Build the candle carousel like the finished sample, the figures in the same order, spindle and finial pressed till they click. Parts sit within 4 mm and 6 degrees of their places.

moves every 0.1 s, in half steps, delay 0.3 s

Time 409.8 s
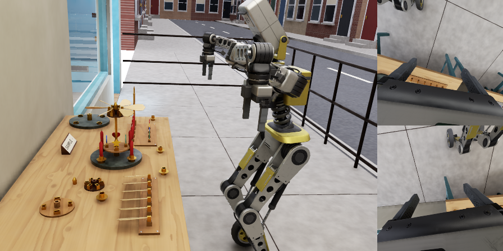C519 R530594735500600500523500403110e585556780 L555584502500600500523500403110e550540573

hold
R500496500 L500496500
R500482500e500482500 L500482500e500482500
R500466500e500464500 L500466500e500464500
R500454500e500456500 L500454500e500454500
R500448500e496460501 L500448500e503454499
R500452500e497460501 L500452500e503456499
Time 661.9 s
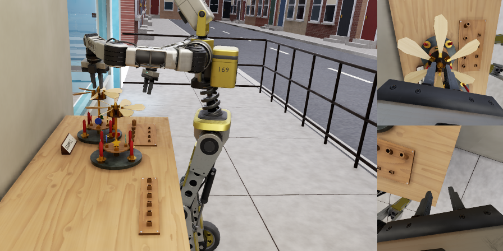C519 R446618720484598488441500581040e513550768 L401593632503598520599500485021e437544561

hold
hold
L500502500500500500500
L501510503
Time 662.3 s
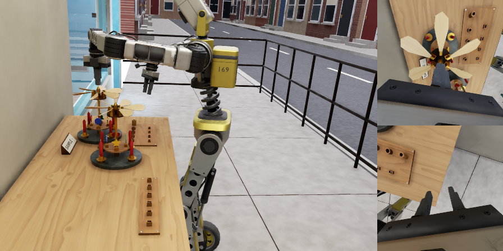C519 R446618720484598488441500581040e513550768 L401589633500600501599500485000e435538569

L502518501
L501520498
L498518499
L500520500
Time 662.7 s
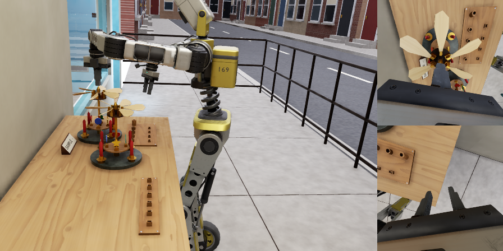C519 R446618720483598488441500581040e513550768 L401590633500600500599500486000e435538569

hold
hold
L501500498
L499478497
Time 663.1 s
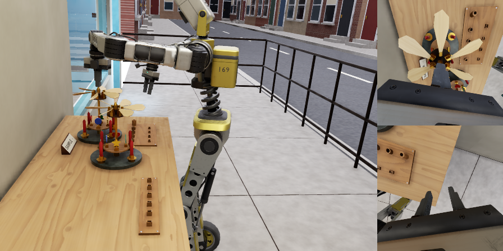C519 R446618720483598488441500581040e513550768 L401591633499600501599501486000e435539569

L499450496
L505434485503500499540e509464486
L514446454509500499540
L520468422516500497540
L525482409518500496520
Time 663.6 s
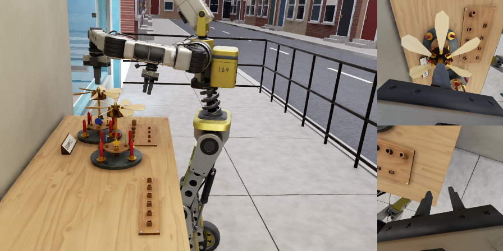C519 R446618720484598488441500581040e513551768 L401587632500600500599500486000e436537569

L525488415518500498500
L520494435513500498500
L513496456507500498500
L505498479503500497500
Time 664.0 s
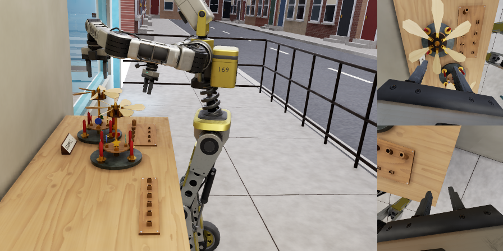C519 R446618719483598488441500581040e513550768 L405578618501599510599500486060e442535552

L502500494
L500500500500500500500
L500500500
hold
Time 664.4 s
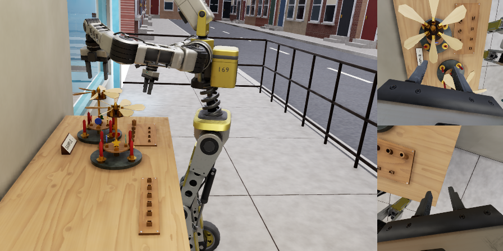C519 R446618720483598488441500581040e513550768 L408577608502598517599500486060e448537541

hold
hold
hold
hold
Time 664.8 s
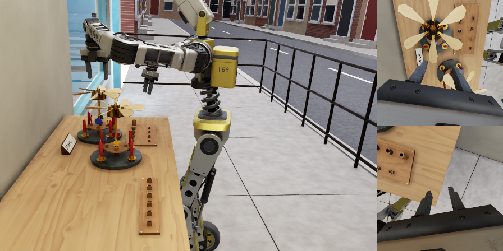C519 R446618720484598488441500581040e513550768 L408577608502598518599500486060e448537541

hold
hold
hold
hold
